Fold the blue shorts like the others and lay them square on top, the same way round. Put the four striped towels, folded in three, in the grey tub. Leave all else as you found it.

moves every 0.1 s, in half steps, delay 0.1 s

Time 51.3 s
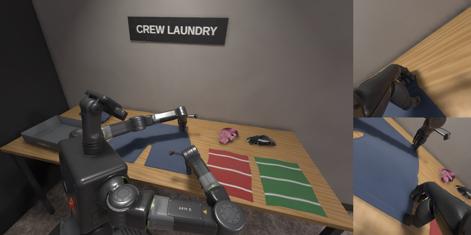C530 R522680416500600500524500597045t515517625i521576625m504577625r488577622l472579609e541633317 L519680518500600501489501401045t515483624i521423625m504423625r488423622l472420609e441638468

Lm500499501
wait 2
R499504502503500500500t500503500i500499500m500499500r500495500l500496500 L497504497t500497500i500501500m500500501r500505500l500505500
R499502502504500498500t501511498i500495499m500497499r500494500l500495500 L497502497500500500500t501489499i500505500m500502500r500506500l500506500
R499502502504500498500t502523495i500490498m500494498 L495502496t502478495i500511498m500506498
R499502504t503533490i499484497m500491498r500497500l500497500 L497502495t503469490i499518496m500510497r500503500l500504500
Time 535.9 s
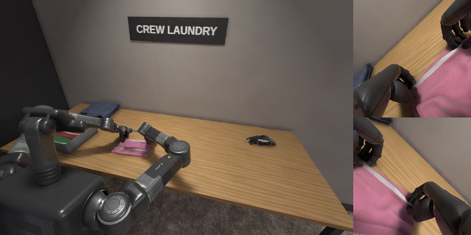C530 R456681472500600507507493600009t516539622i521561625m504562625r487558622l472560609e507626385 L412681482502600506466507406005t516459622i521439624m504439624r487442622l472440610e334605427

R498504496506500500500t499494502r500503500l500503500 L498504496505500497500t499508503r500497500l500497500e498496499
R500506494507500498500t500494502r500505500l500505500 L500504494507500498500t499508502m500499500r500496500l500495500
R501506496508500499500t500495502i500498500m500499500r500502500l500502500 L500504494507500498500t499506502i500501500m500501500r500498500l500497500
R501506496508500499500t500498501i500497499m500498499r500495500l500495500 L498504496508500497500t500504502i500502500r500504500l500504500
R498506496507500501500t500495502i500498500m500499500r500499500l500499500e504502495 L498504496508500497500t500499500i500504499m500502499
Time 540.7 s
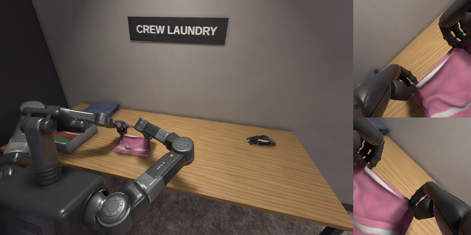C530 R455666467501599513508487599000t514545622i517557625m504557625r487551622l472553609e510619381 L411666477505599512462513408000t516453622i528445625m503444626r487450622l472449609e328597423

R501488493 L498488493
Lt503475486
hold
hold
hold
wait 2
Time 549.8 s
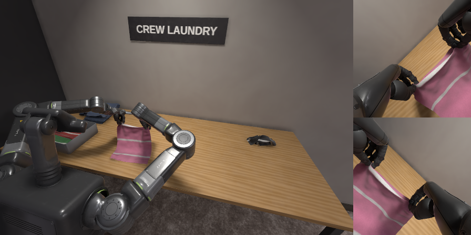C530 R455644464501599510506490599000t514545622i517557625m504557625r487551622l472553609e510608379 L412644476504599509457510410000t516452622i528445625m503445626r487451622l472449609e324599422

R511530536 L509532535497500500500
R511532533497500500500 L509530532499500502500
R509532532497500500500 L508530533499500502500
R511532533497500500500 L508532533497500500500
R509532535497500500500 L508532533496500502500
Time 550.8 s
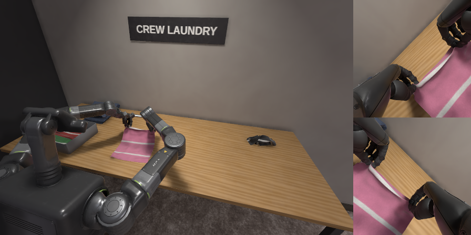C530 R460662482500600503506497600000t514545622i517557625m504557625r487551622l472553609e500618388 L417662495501600503456503410000t516452622i528445625m503445626r487451622l472449609e338610429

R508534531497500500500 L506534529
R508534528494500500500 L506536529496500502500
R507532525494502500500 L507532525496500502500
R507526519497502500500 L506526521496500502500
R505520512497500500500 L504518514497500503500
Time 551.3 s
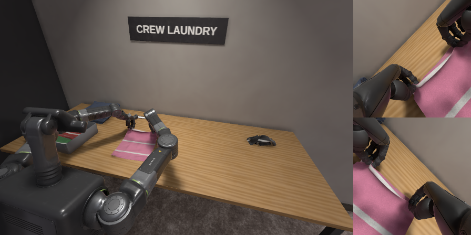C530 R462671491500600498507502600000t514545622i517557625m504557625r487551622l472553609e492624394 L419672503500600499456499410000t516452622i528445625m503445626r487451622l472449609e347617431

R502512507 L502512507
R502506501 L500506503
hold
hold
hold
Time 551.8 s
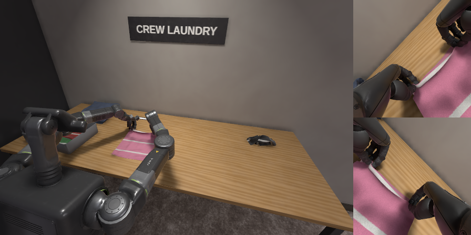C530 R462675493499600497507503600000t514545622i517557625m504557625r487551622l472553609e489626395 L420675505498600497456497410000t516452622i528445625m503445626r487451622l472449609e351619432

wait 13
R500496497 L498496496
R500494497 L498492493501498498500
R500490497503498500500 L497488492503496497500
R501488496506496500500 L498486487505494497500
R501486493508494499500 L496484483507494498500
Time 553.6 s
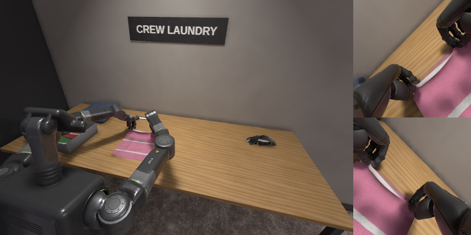C530 R462674493500600498506502600000t514545622i517557625m504557625r487551622l472553609e489626395 L419674505500600499458499409000t516452622i528445625m503445626r487451622l472449609e349619431

R501484490511496499500 L497480476510494498500
R501482487511498499500 L495478472512496495500
R499484480514498499500 L492482469511498494500e466478494
R495486472514498499500 L491484468510498495500
R493490465511500499500e537490476 L492486467511500496500
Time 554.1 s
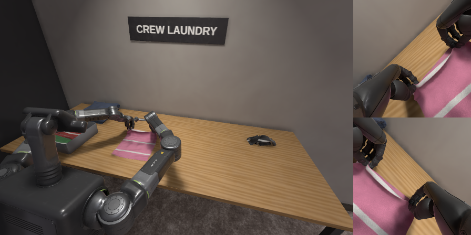C530 R462671490500600509502491600000t514545622i517557625m504557625r487551622l472553609e497624391 L418670499503600508462509408000t516452622i528445625m503445626r487451622l472449609e341613430

R493490462510500501500 L493490465511500496500
R493496462510500501500 L491494465510500495500
R495500464510500501500 L492500467510500495500
R493504465510500501500 L494504468510500495500
R493508465510500501500 L492508467508500497500
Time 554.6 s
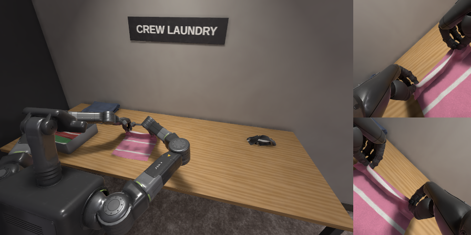C530 R460670482500598519503481598000t514545622i517557625m504557625r487551622l472553609e506623385 L416669491508598518463519409000t516452622i528445625m503445626r487451622l472449609e333611428

R495510469508500499500 L492512467508500497500
R497512470508500499500 L492514469508500497500
R497514473508500499500 L495516472508500497500
R496514478508500499500 L495518475507500498500
R497514482506500500500 L496518478507500498500
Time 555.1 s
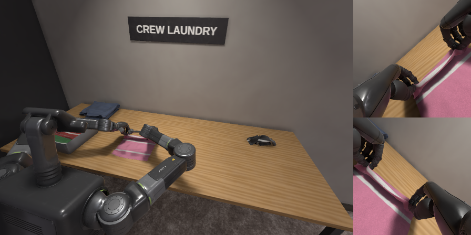C530 R459673475501596527503473596000t514545622i517557625m504557625r487551622l472553609e512626380 L415672483511596525463527411000t516452622i528445625m503445626r487451622l472449609e327614427

R498514487506500500500 L495518482
R499510492 L498512487504500498500e497506500
R500508494503500500500 L497508492
R500504494 L500504494
hold
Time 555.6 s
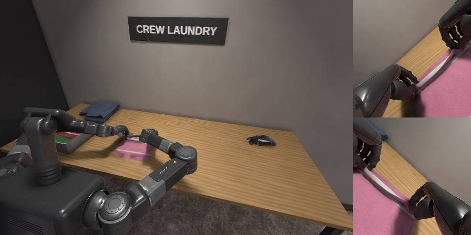C530 R458676473501595531503469595000t514545622i517557625m504557625r487551622l472553609e514629379 L414676480512595529464531412000t516452622i528445625m503445626r487451622l472449609e325616427

hold
hold
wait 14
R502498501497500500500 L499498502497500500500
R502498507494500500500 L500498506493500502500
R502498510490502499500 L501498508490498505500
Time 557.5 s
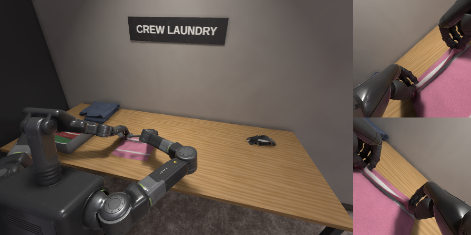C530 R458677473501596530503470595000t514545622i517557625m504557625r487551622l472553609e514629379 L414677481511596527464530412000t516452622i528445625m503445626r487451622l472449609e325616427

R503498508487502499500t505525486 L502498510488498505500
R502496507486500501500t504518492i503484494m500493498r500501500l500501500 L502496507488500505500t502483491i492514494m501508496r500498500l500498500
R502494507486500501500t502502499i503493497m500498499r500506500l500505500 L502492507488500505500t500499499i493506497m501502498r500495500l500495500
R502492504486500501500t501490502i503502499m500503500r500508500l501507500 L502490504488500505500t499513503i494497500m501496500r500493500l500490500
R500490503487500499500t499490503i501501500m500503501l500506500 L500490503488500505500t500512503i497500499m501498500r500493500l500494500
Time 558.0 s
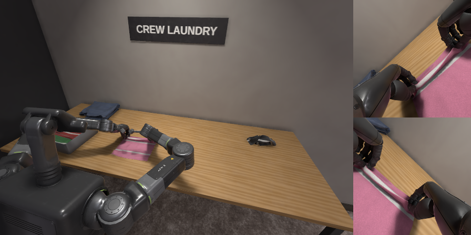C530 R459676475500598518503482598000t516544622i520557625m504555624r487554622l472556609e510626382 L415677483507598517463518409000t515453622i524442626m504444625r487447622l472445609e328614428

R500490503487500499500t499485502i501507500m500508501r500508500l500507500 L500490503488500505500t499517503i497495500m500493500r500492500l500493500
R500488506487500499500t500493501i500504501m500504501r500504500l500505500 L502488504488500505500t500507501i499497500m500497500r500496500l500497500e520486501
R500488506486500501500t500493500i500506500m500506500r500507500l500507500 L503488505488500505500t500507500i500493500m500493500r500492500l500492500e518484500
R502488507486500501500t500499500i500502500m500502500r500502500l500503500 L502488507488500505500t500500499i500498500m500499500r500497500l500497500
R501488508486500501500t500495500i500506500m500506500r500506500l500506500 L502488507488500505500t500505500i500494500m500494500r500493500l500493500
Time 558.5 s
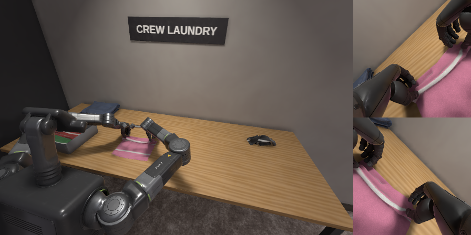C530 R459674476500600505503495600019t515529624i521563625m504563625r487564622l472566609e506623385 L415675484502600505463505407018t515470625i521437625m504437625r487437622l472435609e332610428

R501484508487500499500t500499500i500502500m500502500r500502500l500502500 L503484508488500505500t500502500i500498500m500498500r500498500l500498500
R501484508484500500500t500494500i500506500m500506500r500506500l500506500 L503486508486500507500t500507500i500493500m500493500r500493500l500494500
R502486507483500501500t500498500i500502500m500502500r500502500l500502500 L502486507483500507500t500502500i500498500m500498500r500498500l500498500
R501488508483500501500t500495500i500505500m500505500r500504500l500505500 L502486507485500505500t500505500i500495500m500495500r500495500l500495500
R500488506484500500500t500498500i500502500m500502500r500502500l500502500 L503488505486500504500t500502500i500498500m500498500r500498500l500498500
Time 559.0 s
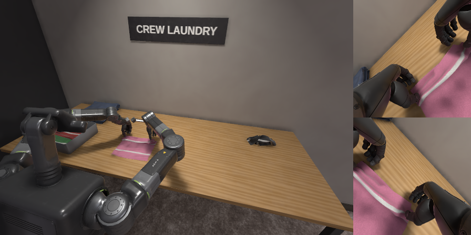C530 R460672478499600491503509600030t515525624i521569625m504569625r487570622l472571609e500621389 L415671486497600492463491408029t515475624i521431625m504431625r487430622l472429609e338610429

R500490503487500499500t500497500i500503500m500503500r500503500l500503500 L503492503489500504500t500503500i500497500m500497500r500497500l500497500
R500492500492500501500 L502492501492500503500
Rm500501500 L500494500495500503500
hold
hold
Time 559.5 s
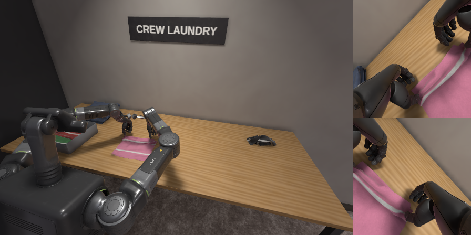C530 R460670479499599483503517598036t514522624i521572625m504572625r487573622l472575609e495620392 L416670487494598484463482409035t515478624i521428625m504428625r487427622l472426609e343610430

hold
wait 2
R502500501 L497498497t500501500l500499500
R503504505497500500500t501498500i500501500m500501500r500501500l500502500 L495500496498500499500t500502500i500499500m500499500r500499500l500498500
R503508508496500502500 L493504496496500499500
R502510510496502505500t500497500i500502500m500502500r500502500l500502500 L491506495493500499500t500502500i500498500m500498500r500498500l500498500
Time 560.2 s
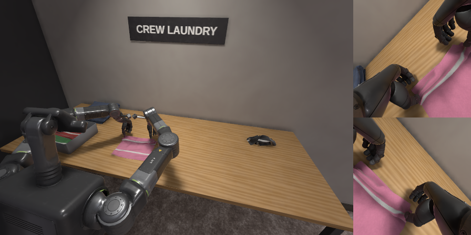C530 R460671480499598482503518598037t515521624i521573625m504573625r487573622l472576609e494621392 L415670487494598483463482409037t515479624i521427625m504427625r487427622l472424609e342610430

R502512510496502505500t500498500 L491506492491498498500i500498500m500498500r500498500
R503514505495502506500t500498500i500502500m500502500r500502500l500502500 L491508489491498498500t501502500i500497500m500498500r500498500l500498500
R503516500496500507500t500498500i500502500m500502500r500502500l500502500 L491512486491498498500t501503500m500498500r500498500l500498500
R503518497495502509500t500498500i500502500m500502500r500502500l500502500 L492514485491498495500i500498500m500498500r500498500l500498500
R502516491495502509500t500497500i500503500m500503500r500503500l501503500 L496514483491498495500t500503500i500498500m500497500r500497500l500497500e490510499
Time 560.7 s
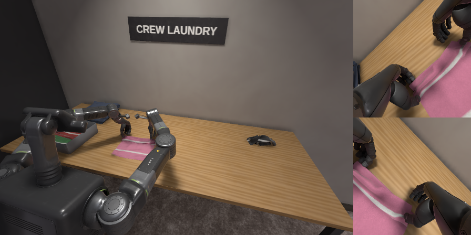C530 R461675482493597478503523597043t515518624i521576625m504576626r487576622l472578609e490624394 L413673485496597475464476410043t515482624i521424625m504424625r487424622l472422609e340613430

R499512486496502507500 L497512482491498495500i500498500e493504499
R497504482493502505500 L496506480
R496498478493500502500 L496502478496500499500
R494490476494500500500 L496500478
R495490475 L496500480
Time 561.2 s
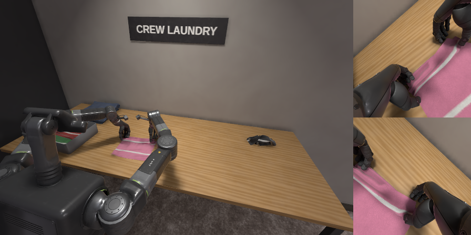C530 R460677478489595472503528596048t515516624i521578625m504578626r487579622l473581609e492626394 L412676480499595470464471411048t515484624i521422625m504422625r487421622l472419609e337613430

R496488478 L496496483
R496488478 L496496483
R498488477 L498494485
R497490476 L498494485
R497492476e512490492 L498494485
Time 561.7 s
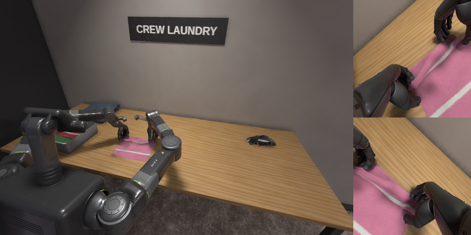C530 R459675473489595472504529596048t515515624i521578625m504578626r487579622l473581609e497624391 L411676476499595470464471411048t515484624i521422625m504422625r487421622l472419609e334613429

R494494476 L498494485
R494494476 L498494485
R497496476 L496496486
R497496479 L498494487
R497496482 L499494489
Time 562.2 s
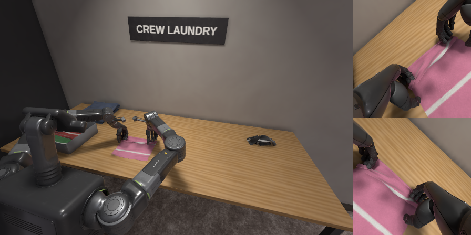C530 R458674467489595472504529596048t515515624i521578625m504578626r487579622l473581609e501622388 L410675472499595469464471411048t515484624i521422625m504422625r487421622l472419609e332612428

R498496485 L499496492
R499496489 L498496493
hold
R500498497
hold
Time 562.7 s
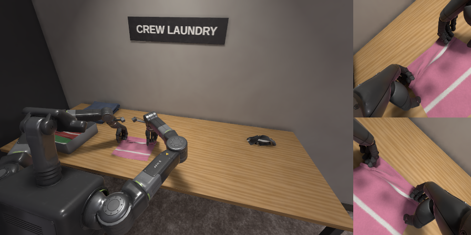C530 R457674465489595472504529596048t515515624i521578625m504578626r487579622l473581609e503622387 L410674471499595469464471411048t515484624i521422625m504422625r487421622l472419609e331611428

hold
R500496500
R500494503 L501498498
R501494508 L500498500
R502494513 L502496501
R502494515 L500496503
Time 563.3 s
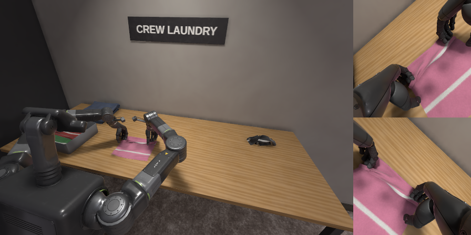C530 R457673466488595472503529596048t515515624i521578625m504578626r487579622l473581609e502621387 L410674471499595469464471411048t515484624i521422625m504422625r487421622l472419609e331611428

R504496517 L500496503
R504496520 L502498501
R504498520 L503498503
R504500522 L503498503
R504504522 L502500504
